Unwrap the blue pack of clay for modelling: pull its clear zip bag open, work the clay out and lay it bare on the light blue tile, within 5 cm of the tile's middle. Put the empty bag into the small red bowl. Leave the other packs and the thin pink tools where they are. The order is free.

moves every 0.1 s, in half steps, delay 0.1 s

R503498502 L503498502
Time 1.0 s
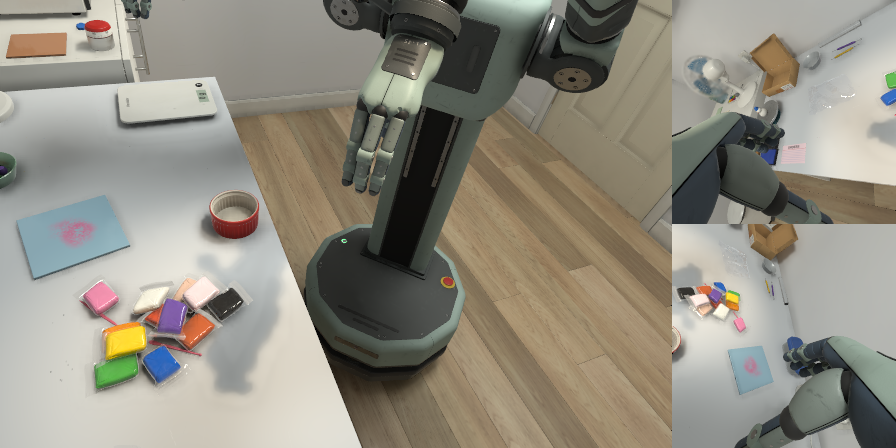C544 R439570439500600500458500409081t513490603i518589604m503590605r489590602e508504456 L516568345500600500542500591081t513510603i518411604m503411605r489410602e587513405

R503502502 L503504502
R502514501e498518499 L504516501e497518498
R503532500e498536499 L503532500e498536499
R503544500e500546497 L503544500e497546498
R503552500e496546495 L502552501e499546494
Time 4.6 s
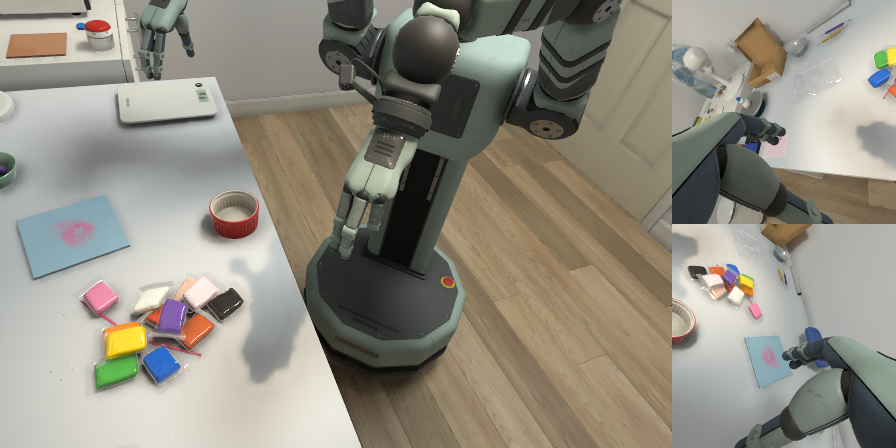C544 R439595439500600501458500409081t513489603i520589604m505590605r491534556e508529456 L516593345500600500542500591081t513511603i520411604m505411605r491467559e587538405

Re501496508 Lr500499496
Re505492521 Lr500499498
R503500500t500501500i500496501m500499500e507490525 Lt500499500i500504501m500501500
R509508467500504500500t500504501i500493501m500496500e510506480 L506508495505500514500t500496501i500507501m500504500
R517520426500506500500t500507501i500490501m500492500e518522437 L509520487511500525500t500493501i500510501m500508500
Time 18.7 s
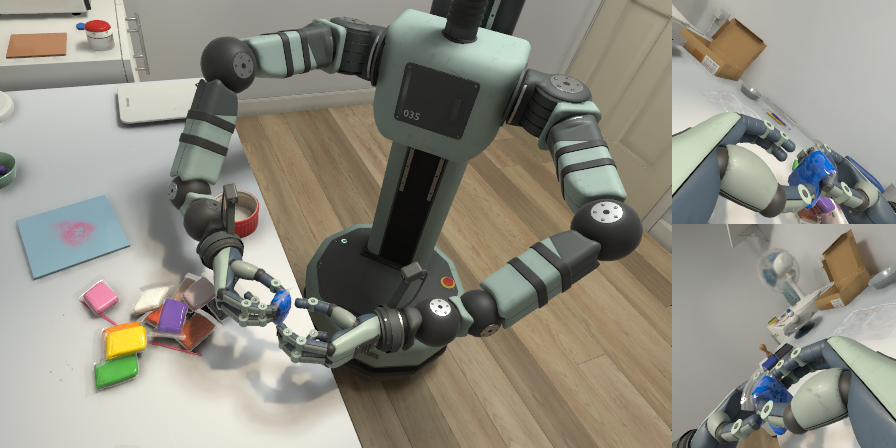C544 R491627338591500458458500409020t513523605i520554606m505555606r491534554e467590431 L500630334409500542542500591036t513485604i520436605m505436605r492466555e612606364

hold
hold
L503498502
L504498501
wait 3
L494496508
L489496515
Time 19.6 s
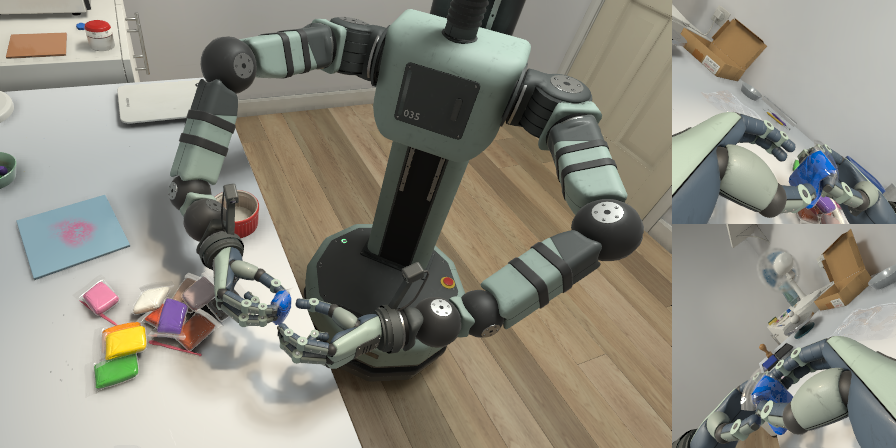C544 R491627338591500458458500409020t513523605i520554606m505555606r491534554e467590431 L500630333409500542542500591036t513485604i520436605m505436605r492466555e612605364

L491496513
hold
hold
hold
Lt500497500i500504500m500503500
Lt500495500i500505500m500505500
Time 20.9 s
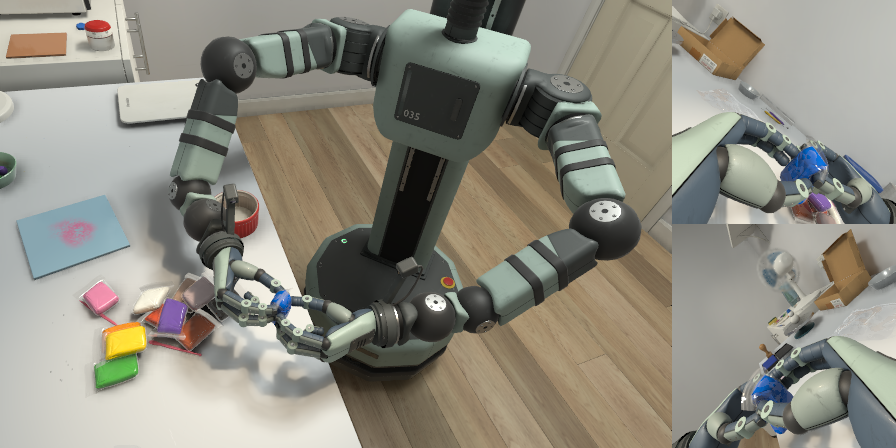C544 R491627338591500458458500409019t513523605i520554606m505555606r491534554e467590431 L498629335409500542542500591023t513479604i520444605m505443605r492466555e612605364

Lt501487497i499507498m500507498
Lm500505499
Lt500491498i500504499r500500498
Lt500495499i500503500r500500498
Lt500497499i500502500m500502500r500500498
Lt500498500m500501500r500500498
L500496503t501492498i500504499m500504499r500499498
L498494503t501484496i499508498m500507498
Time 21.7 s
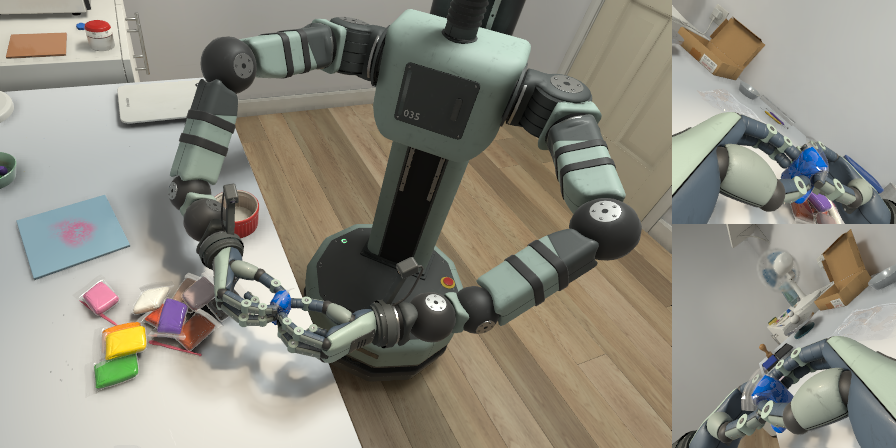C544 R491627338591500458458500409019t513523605i520554606m505555606r491534554e467590431 L498629335409500542542500591017t513476604i520447605m505446605r492466550e612605364

Lt502478493i499511497m499510496r500499499
Lm499510496r500499498
Lt502481493i499510497
Lt502484494m500508497r500499498
Lt501487495i499507498m500506498
Lt501491497i499505499m500505499
Lt500494498i499504499m500504499
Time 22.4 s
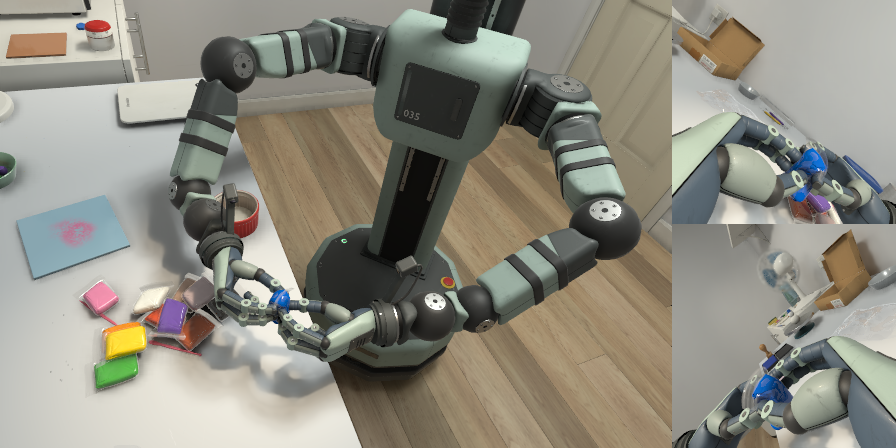C544 R491627338591500458458500409019t513523605i520554606m505555605r491534554e467590431 L498629335409500542542500591010t512473604i520451605m505450605r492464547e612605364

Lt500496499i499503499m500503499
Lt500497499m500502499r500501501
Lt500497500i500502500m500502500r500501502
Lt500498500m500501500r500501503
Li500501500r500501503
Rt500508499i499497499m500496499 Lt500498499
Rt501515496i499493498m500493497r500500499 Lt500499500i500499500m500499500r500501503
Rt502523492i498489496m500489495r500500498 L499496504t500501500i500497500m500498500r500501504
Rt502523491i498489496m499489495 Li500496500m500497500r500501504
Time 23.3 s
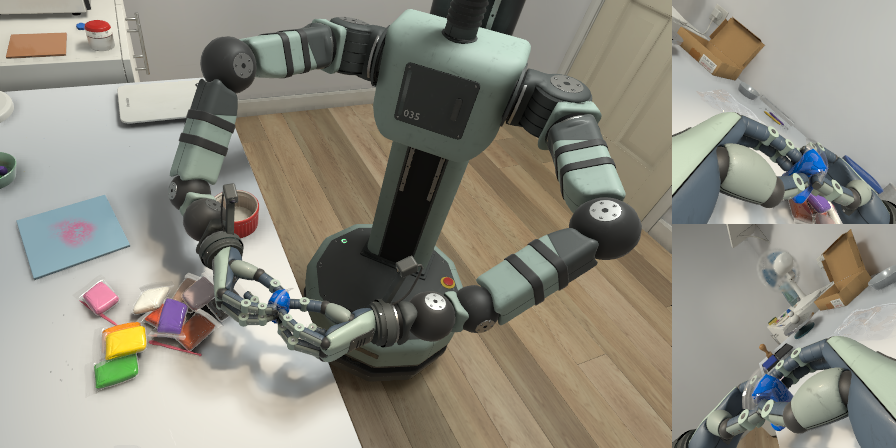C544 R491627338591500458458500409016t513525604i520553605m505554605r491534554e467590431 L498629335409500542542500591012t512474604i520450606m505449605r492466552e612605364

Rr500500498 Lt500502500i500496500r500500503
Rm499490496r500500498
Rr500500498 Li500497500m500498500
Rr500500498 Li501497500
Rr500501498 Li501497500m500498501
Rr500501498 Lm500498501
Rt502518493r500501498 Li501497501
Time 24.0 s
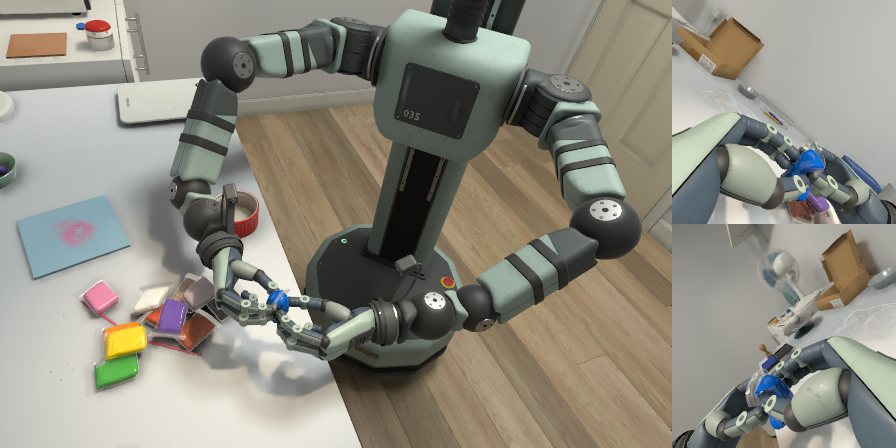C544 R491627338591500458458500409010t513530603i519552605m505553604r491535549e467590431 L498629336409500542542500591016t512475604i520447605m505447605r492466556e612605364

Rr500501498 Lm500497501
Li500497501
Ri499489497
hold
Rt502518493 Li500497501m500498501
Ri499489496m500489496 Lm500500501
Lm500502500
Rt502518493 L499500502498496499500t500497501i500501501m500504500
Ri498489496 L496502502498488499500t500496500i500503500m500506499
L496502502500486500500t500495500i500503501
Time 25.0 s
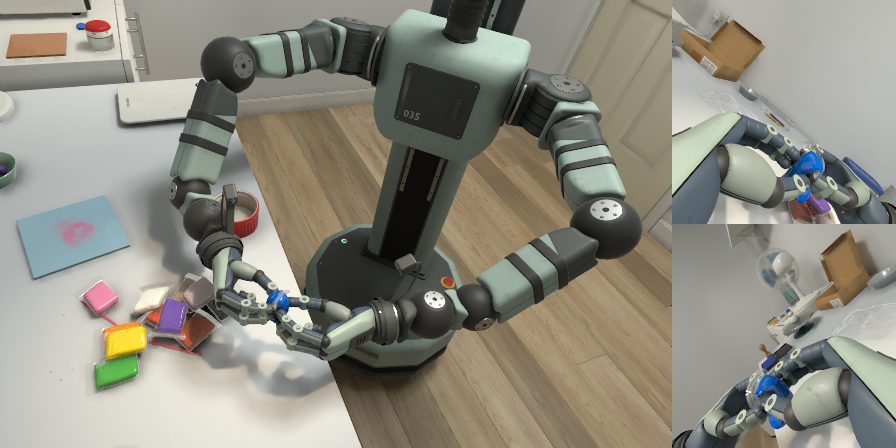C544 R491628338591500458458500409009t513530603i520551605m506552605r491536547e467590431 L498629335408500538538500592013t512474605i519450605m505448606r492466556e612605364

L496502502t501488497i500504499m500506498r500500499
Lt502479492i499508497m500509496r500500497
Rt502518493 Lt503477491i499509496m499510495
Lt502481493i499507498m499508497
Lt501487496i499504499m499505498r500500498
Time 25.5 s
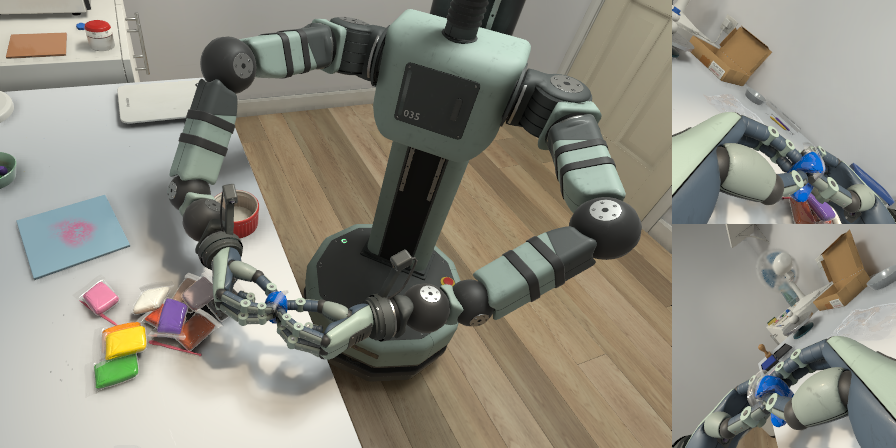C544 R491628338591500458458500409007t513532603i519551605m506552605r491536547e467590431 L497629335406500535535500594006t513471604i520453605m505452604r492466552e612605364

Lt501493498i499501500m500502500r500500498
Lr500500498
Lt501491497i500502499m500503499r500499498
Rt502517493 Lt501489497i500503499m500504499
Lr500499498
Lr500499498
Rt502516494
Lt501491497r500499498
Lr500500499
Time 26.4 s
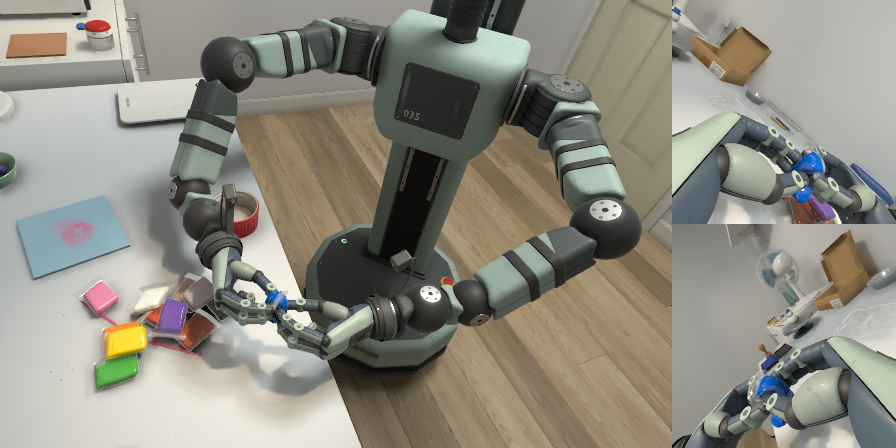C544 R491628338591500458458500409007t512531603i519551605m506551605r491536547e467590431 L497629335406500535535500594007t513472605i520452605m505452605r492464547e612605364

Ri499490497 Lt502482494i499507498m500507497r500500501
Rt502516494 Lt502480493i499507497m500508496r500501502
Rt502515494 Li498507497
Ri499491497m499491497 Lt501484495i499505498m499506497
Rt502513495 Lt501490497i499502499m499503498r500500502
Lt501492498i500502500m499503499
Rt502512496m499491497 Lr500501502
Ri499492498 Lt501491497r500501502
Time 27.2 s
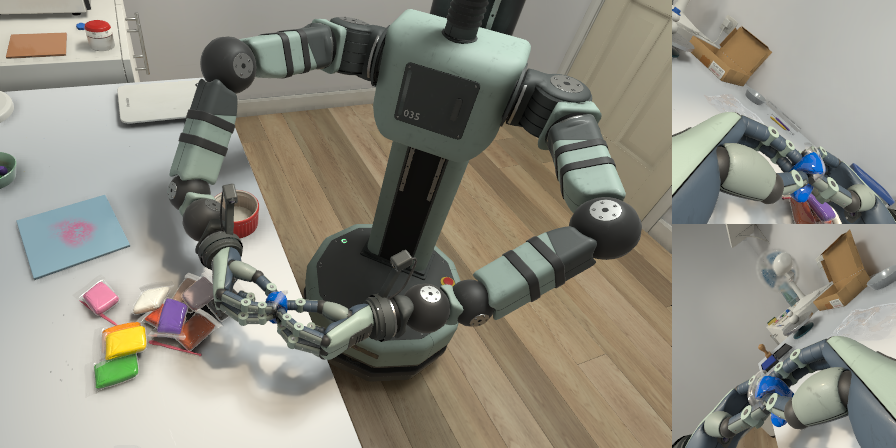C544 R491628338591500458458500409008t512531604i520551605m506552605r491536547e467590431 L497629335406500535535500594007t513472605i520453605m505452605r492466552e612605364

Rt502512496m499492497 Lt501489497i499503499m500504499
Rt502511496 L500500503t501487496i499504498m500505498
R503496502i499493497 L502500501
R502496504t502510497i499494498m500493498 L503498500t501488496
R499498504t501509497 L504498498t501487496r500500499
L506500499t501488496
Lt501490497i500502499m499504498
Rt501509497 Lt501489496i500503499
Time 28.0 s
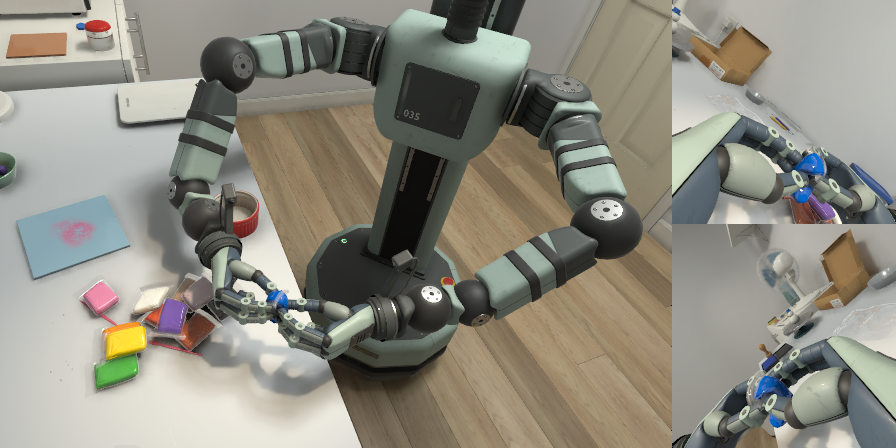C544 R491628338591500458458500409009t512529604i520551606m506552606r491536547e466590431 L498629335406500535535500594007t513472605i520453605m505452605r492466551e612605364

Rt501508497i499494498m499494497 Lt501488496m499505498
Rt501508498i499495498m499494498 Lt501486496i499504499
R498496503t501508498 Lt501485496m500506498
R496496505t501509497i499494498 L507500497t501489497i499503499m500504498
R495496504m499494497 L508500496t501490497m500504498r500500501
R494496505t501509497i499494498 L508500496t501489497m500505498
L508500496t501488496i499504499
Rm500494498 Lt501488496m500505498
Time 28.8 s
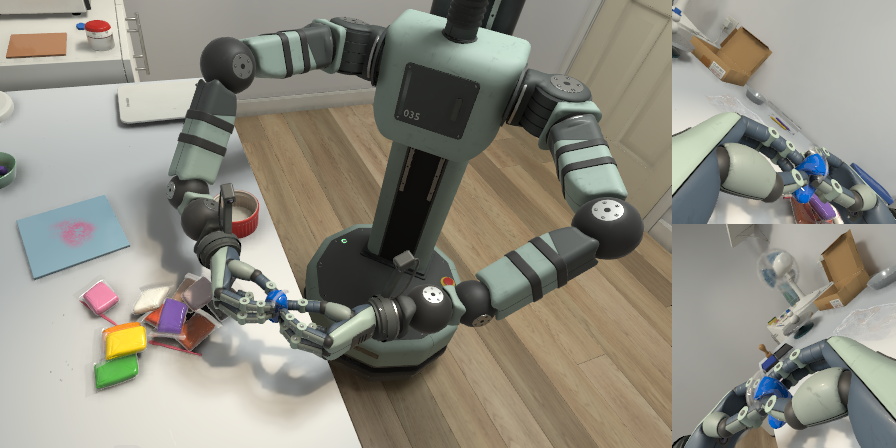C544 R490627339591500458458500409010t512529604i520550605m505552605r491536547e466590432 L498629335406500535535500594002t513469605i519455604m505454605r492466552e613605364

Rt502512496i499494498m500493497 Lt500491497i500502500
Ri499493498 Lt499505502i501497501m500498502r500500502
Lm500496502r500500503
L503500502504502498500t499509501i500494500m500493501
Ri499494498 L506504502511504495500t500510500i500492500m500491500e503504500
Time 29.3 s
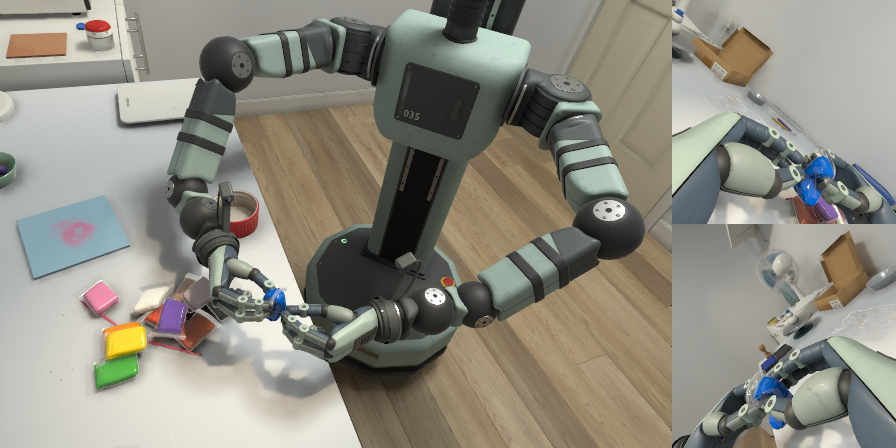C544 R490627339591500458458500409009t512529604i520550605m506551605r491536547e466590432 L499629334407500536536499593003t512468604i520452605m505453605r492466555e613604364

Rt502511497m499493498 L507506500516506494500t500511500i500489500m500489500
L507508500517506493500t500512500i500488500m500488500
L506506502517506493500t500512500i500488500m500488500
Rt501510497i499495498m500494497 L506506502517508493500t500512500i500489500m500489500
Rt501509498m500495498 L504504501514506495500
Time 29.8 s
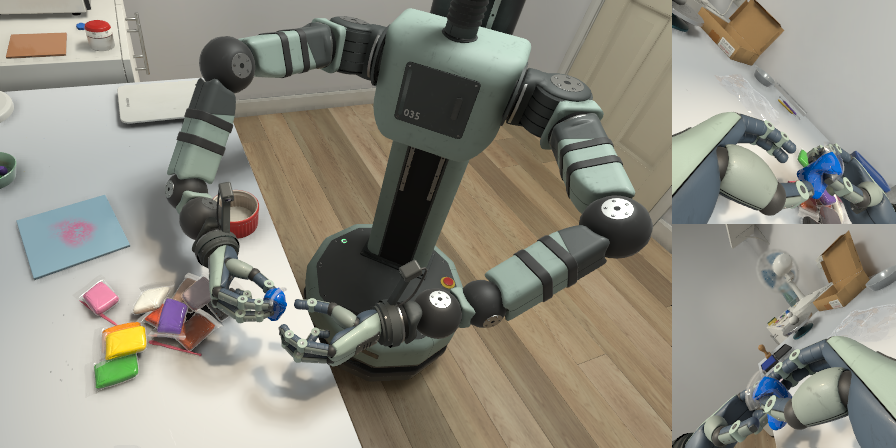C544 R490627339591500458458500409010t512528604i520550605m505551606r491536547e466590432 L500632334409500541540482590037t512485604i520435605m505435605r492466555e615603364

R502498501t501508498i499496499
hold
Rt501508498m500496498
Rt501507498i500497499r500500501
Rt501506499m500496499r500499502 L495500506
Rt501505499m500496499 L483500513498500499500
Rr500499502 L477502518
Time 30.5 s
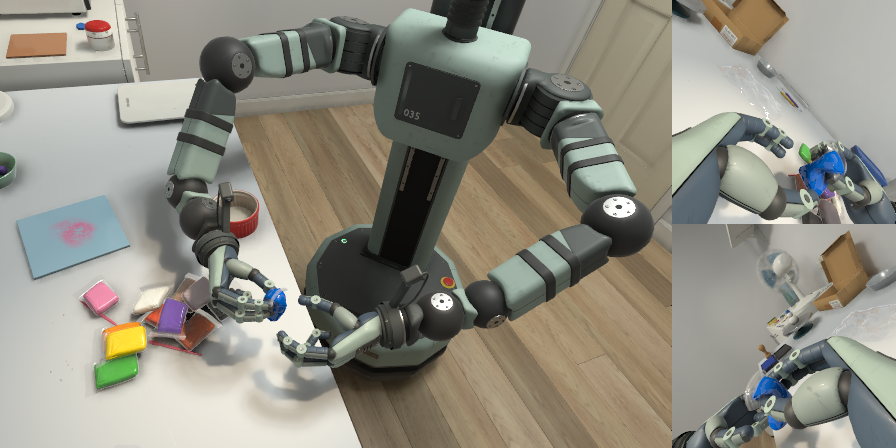C544 R490627339591500458458500409011t512527605i520550606m506551606r491535548e466590432 L500632335409500542541479589046t512490604i520432605m505432605r492466555e614603364

Rr500500502 L476502520
Rt500505499m499497499r500500502 L483500513
Rt500504499i499498500r500500502 L494498505
Rr500499502 L500498503
Rr500499502
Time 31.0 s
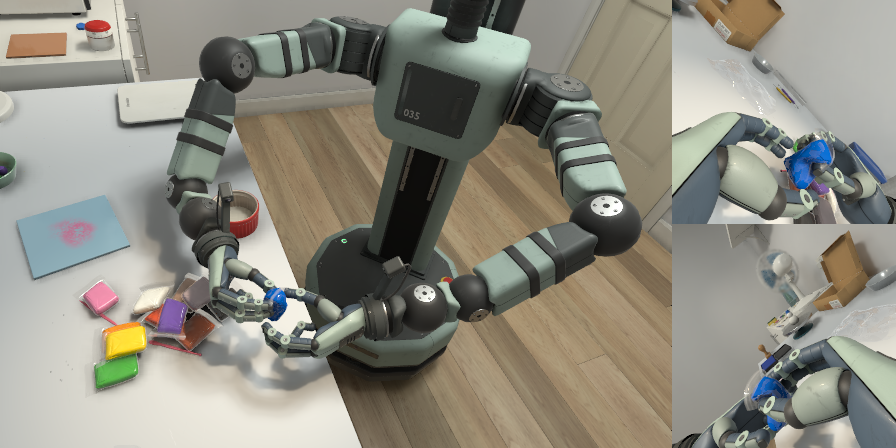C544 R490627339591500458458500409012t512526605i520551606m505551606r491534552e466590432 L495633338409500542541479589046t512490604i520432605m505432605r492466555e611603364

hold
Rr500500502 Lt500497500i500502500m500502500
Lt500493500i500506500m500506500
Lt500490500i500509500m500509500
Rt500504499 Lt500489500i500511500m500511500
Lt500498500i500503500m500503500
Rm500497499 Lt501494499i500502500m500503499
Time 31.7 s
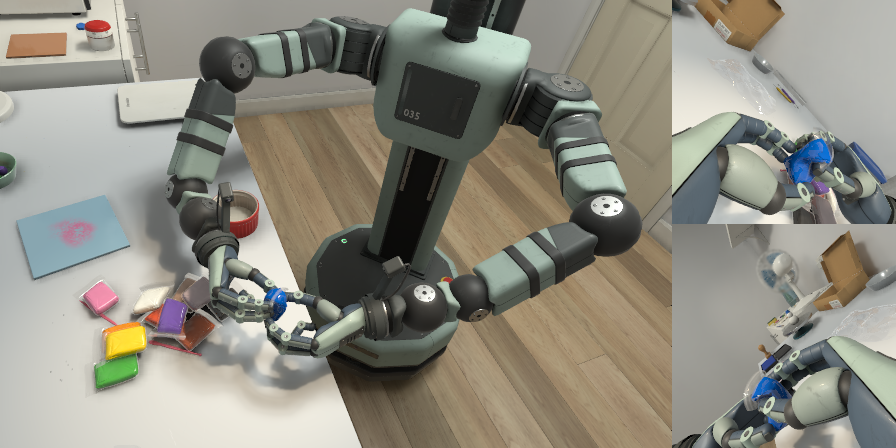C544 R490627339591500458458500409013t512526605i520551606m505551606r491534554e466590432 L495633338409500542541479589027t512481605i520441605m505441606r492466555e611603364

Ri500498499 Lt501487497i499505499m500506498r500500498
Lt502481495i499509498m499509497
Li499508498r500500498
Li499508498m500508497r500500498
Lt502485496m500507498r500500498
Lr500500498
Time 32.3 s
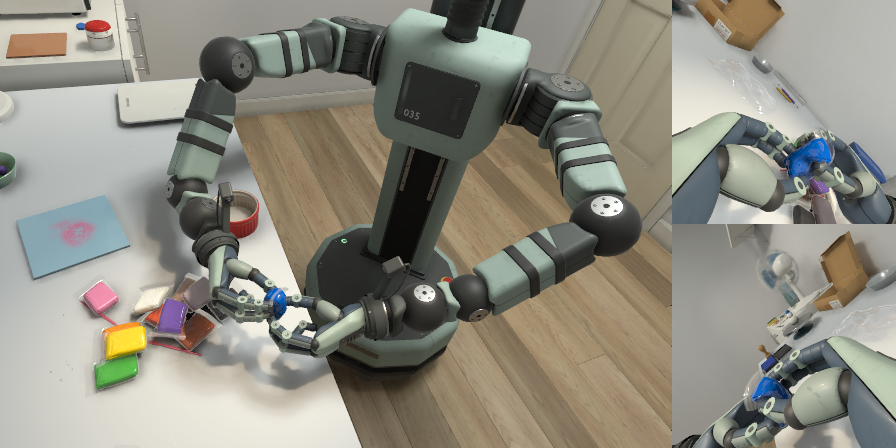C544 R490627339591500458458500409013t512526605i520551606m505552606r491534554e466590432 L495633338409500542541479589017t512475604i519444605m505446604r492466551e611603364

Rt501505499 Li499508498m500506498r500500498
Lt502485495m500507498r500500498
Lr500500498
Lr500499498
Rt501502499i500501500m500500499 Li499508498r500499498
Rt500497499i500506500m500505499r500500501
Rt500494499i500508499m500507499 Lr500499499
Rt500493499i500507499m500507499 Lm500506498r500499499
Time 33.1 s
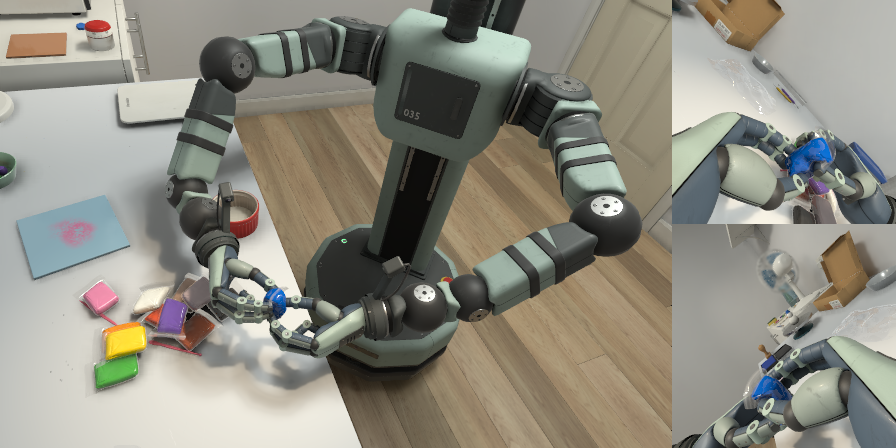C544 R490627339591500458458500409022t512522604i520557605m505557605r491534555e466590432 L495633338409500542541479589015t512473603i519445605m505447604r492464548e611603364

Rt500495500i500504500
Rt500498500m500502500
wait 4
Lt502487496
hold
hold
hold
Lt501488497
Lt501489497m500505498
hold
Lt501490497i500507499
Lt501491498i500506499m500504499
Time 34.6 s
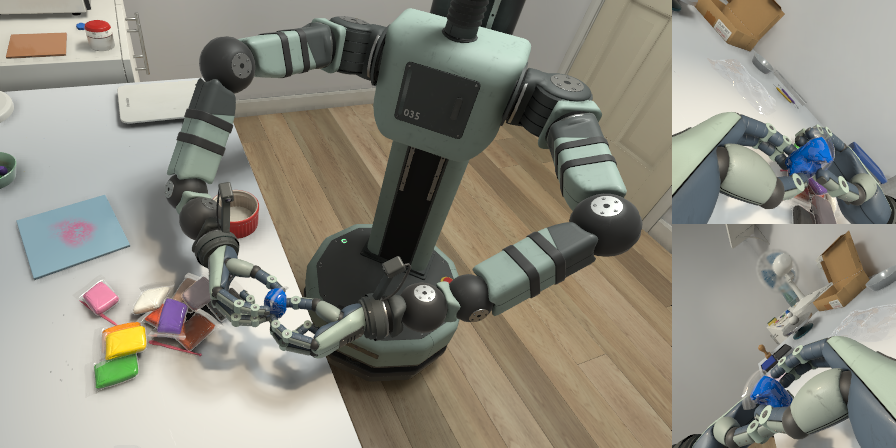C544 R490627339591500458458500409029t512519604i520559605m505560605r491534555e466590432 L495633338409500542541479589014t512473604i520445605m505448604r492464547e611603364

Lt501492498
Lt501494499i499505499m500503500
R500496503 Lt501495499i499504499m500502499
R498496506 Lt501496499m500502499r500501502
R493496510 Lt501496499i499503499r500501503
Lt501497500m500501500r500501503
R499498504 Lr500501503
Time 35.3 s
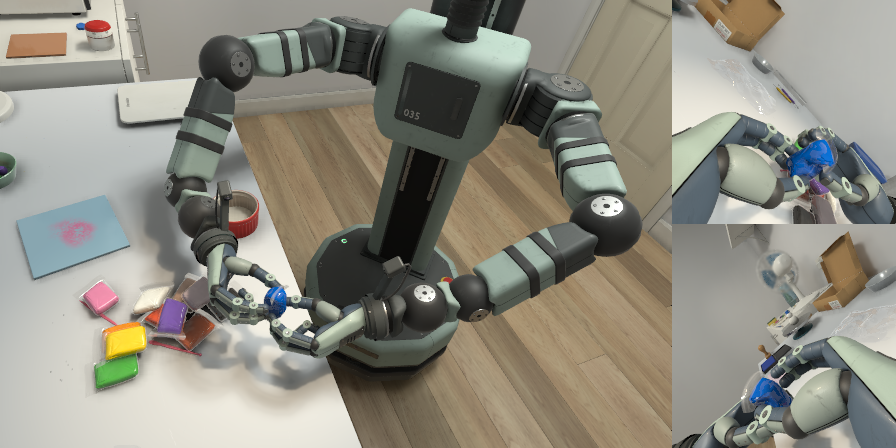C544 R488627340591500458458500409029t512519604i520559605m505560605r491534555e465590433 L495633338409500542541479589017t512476605i520445605m505448605r492465549e611603364

Lt501497500r500501503
Lt501497499i500502500
Rt500502500i500498500m500498500 Lr500500502
R506498502t500505500i500494500m500495500
R508498503 Lr500500501
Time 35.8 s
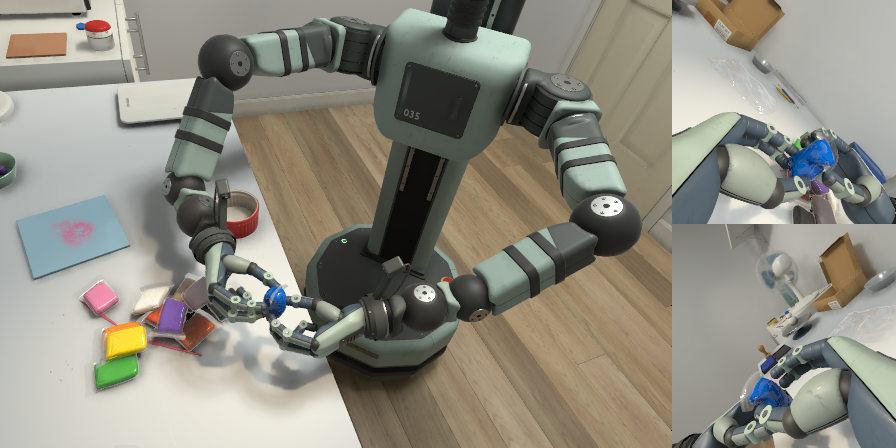C544 R489627340591500458458500409025t512520604i520557606m505558605r491534555e465590433 L495633338409500542541479589018t512477605i520445606m505447605r492466553e611603364

R506498502t500504500i500495500m500495500 Lr500500501
Rt500504500m500496500
Rt500499500m500499500
Rt501508498i499494498m500495498
Rt502517495i498490497m499491497r500500498
Rt502521493i498488496m499489496
Rr500500498
Rr500500498
Rt502515495i499492497m500492497r500500498
Rt502513496i499493498m500493497r500500498 Lr500500501
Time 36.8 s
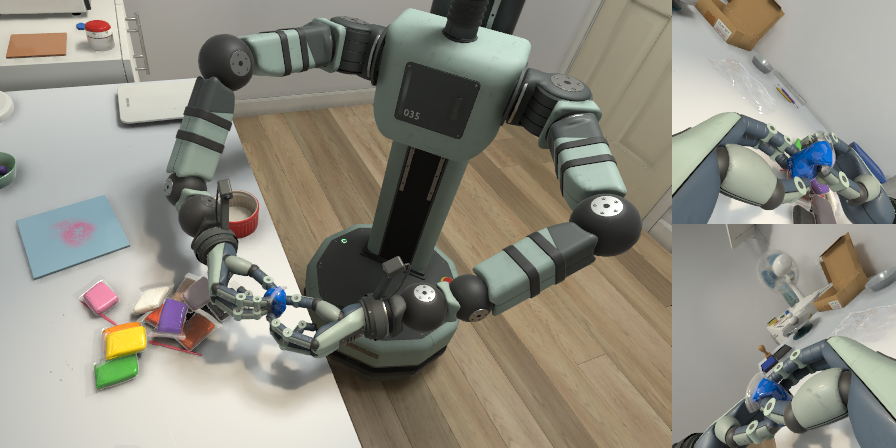C544 R489627340591500458458500409012t512527604i520550605m505552605r491534551e465589432 L495633338409500542541479589018t512477605i520445606m505447605r492466554e611603364

Rt502511497i499494498m500494498r500500498
Rt502512496i499493498r500500498
Rt503521492i498489496m499489495r500501498
Rt504526489i498487495m499487494r500501498
Ri498487495
Rr500501498
Rt504523490
Rt503521492m499488495
Rt503519493i498489497m499489496
Rt503518493i498490497m499490496
Rt503517494i498491497
Rt502513496i498493497m500492497 Lt501497500
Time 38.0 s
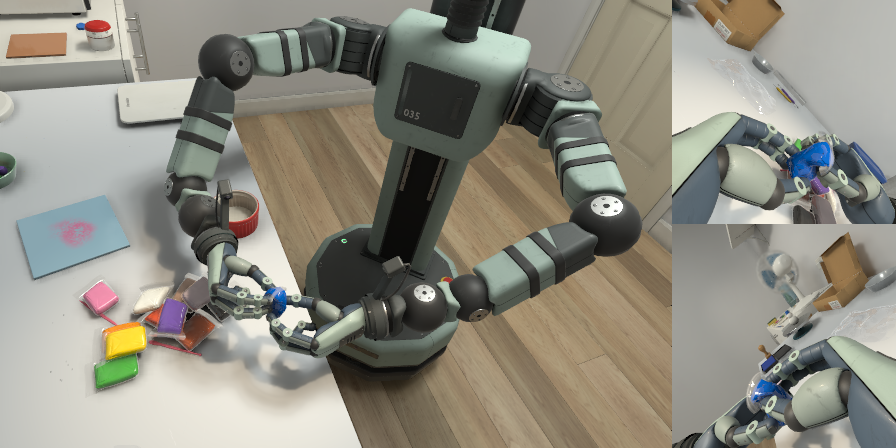C544 R489627340591500458458500409010t511527604i520548605m505551606r491536547e465589432 L495633338409500542541479589020t512478605i520445605m505447605r492466555e611603364

Rt502511497i499494498m500493498 Lt501499500i500500499m500498500
Rt502510497m500494498 Lt501501500i500498500m500495500
Rt502509498i499495499 Lt501502500i500496500m500494500r500500501
Rt502509498m500495498 Lt501502499
Rt501508498i499495498
Rt501508498i499496498r500500501
Rt501507499i499496499m499496499r500500502 Lt501500500
Rr500499502
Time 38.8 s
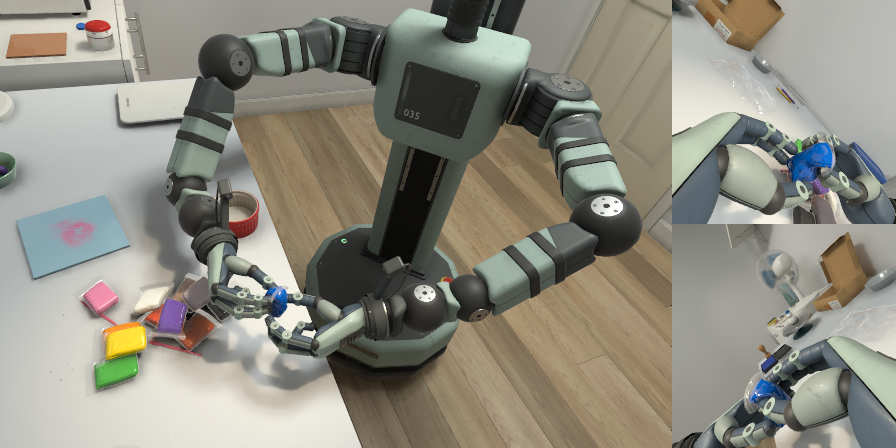C544 R489627340591500458458500409012t512525605i520549606m506551606r491536548e465589432 L495633338409500542541479589027t512481604i520441606m505441605r492466556e611603364

Rr500499502
Rt501507499 Lt501499500
Rt501506499i500496499r500500502
hold
Rm500496499r500499502 Lt501498500
Rr500499502
Rt501506499r500499502 Lt501501500i500497500m500497500
Lt501504500i500496500m500496500
Rr500500502
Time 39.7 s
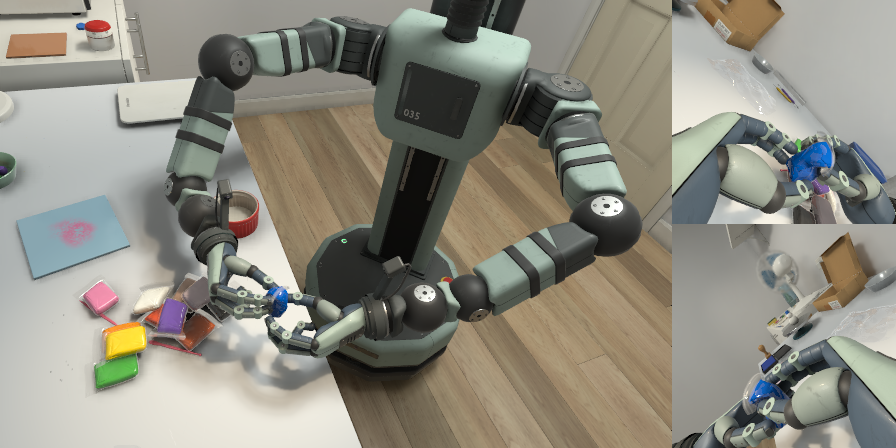C544 R489627340591500458458500409013t512524606i521548606m505551606r491534553e465589432 L495633338409500542541479589030t513482604i520439606m505439605r492466556e611603364

Lt501504500
Lt500501500
Lt499500500
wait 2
L512492497489498505500
L523486492479498509500
L520480492475500511500
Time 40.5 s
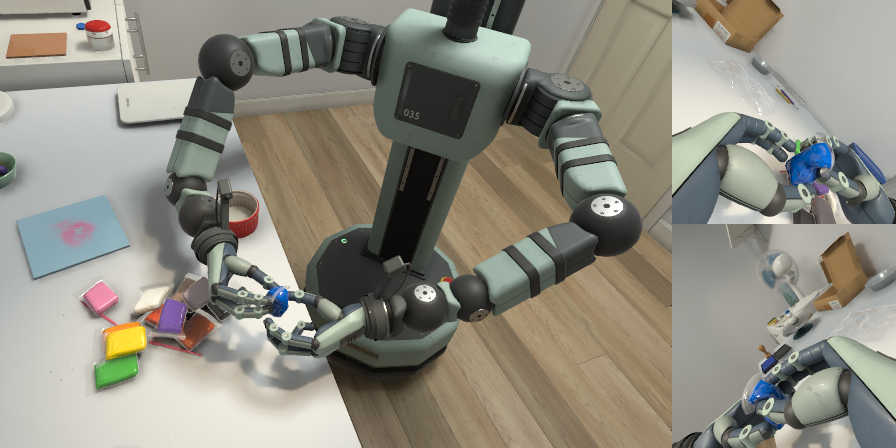C544 R489627340591500458458500409013t512524606i521548606m505551606r491534554e465589432 L497631337409501541541487591034t513484604i520437606m505437605r492466556e612604364

L510474497476500512500
L502482501484500508500
hold
hold
hold
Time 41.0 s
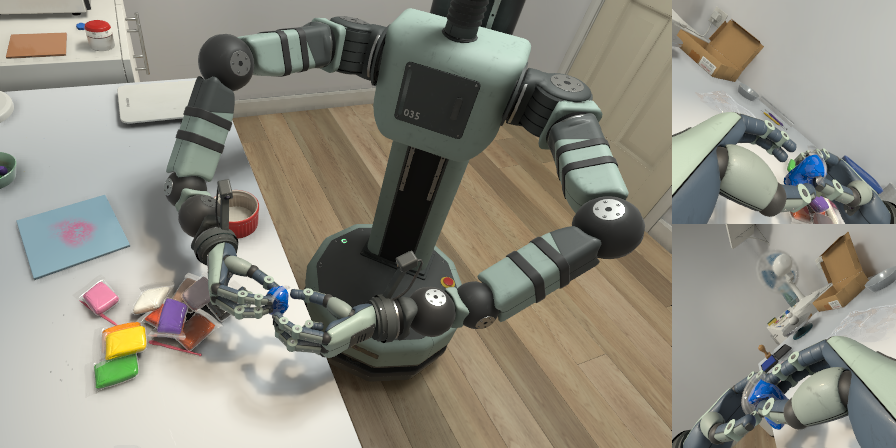C544 R489627340591500458458500409013t512524606i521548606m505551606r491534554e465589432 L498628336409500541541500591034t513484604i520437606m505437605r492466556e612604364

L494498505
L487498508
hold
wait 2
Lt500498500i500503500m500502500
Ri499497499 Lt500495500i500507500m500505500
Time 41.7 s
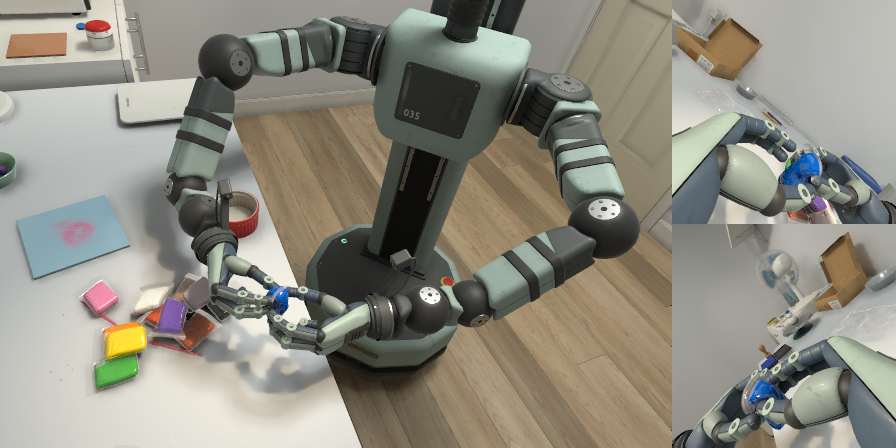C544 R489627340591500458458500409013t512524606i521548606m505551606r491534554e465589432 L496628337409500541541500591034t513484604i520438606m505438605r492466556e611605364

Ri499499499m500497499r500500501 Lt500491500m500506500
Ri499500499 Lt500495500i500507500m500505500
Lt500496500i499505500m500505500
Rt501508498 Lt500496500m500505500
Rt501509498i500498499m500496498 Lt500498499i499503499m500501499
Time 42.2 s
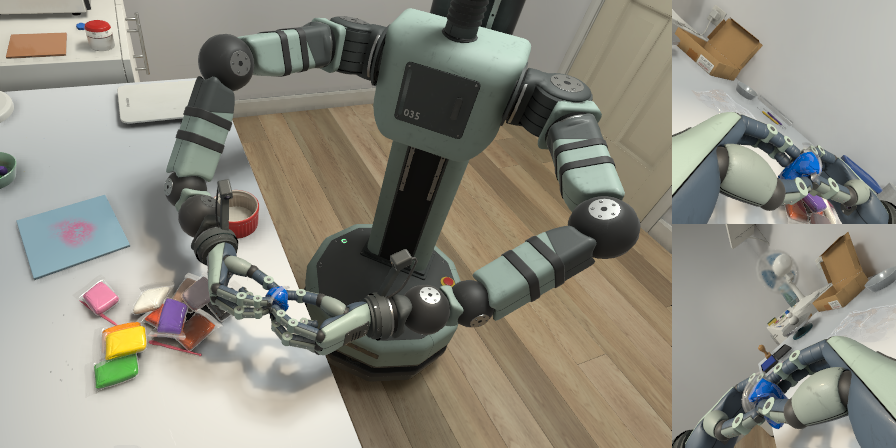C544 R489627340591500458458500409013t513526606i520550606m506551606r491534555e465589432 L496628337409500541541500591015t513475604i519449605m506447605r492466555e611605364

Rt500510498i500497499m500495498 Lt501489497i499507498m500505498r500500498
Rt500511497i500496499 Lt500497500i500501500m500501500r500501500
Rt500511497m500494497 Lt500495499i500503499m500502500
Rt500512497i499495499m500493497 Lt500492498i500504499m499503499r500500499
Rt501513497m499492497 Lt500490497i500506498m499505498r500500497
Rt501513496 Lt501489497
Rt501514496i499495499m499491497 Lt501489497i499506498m500506498r500500498
Rt501515495i499494498m500491496 Lr500500498
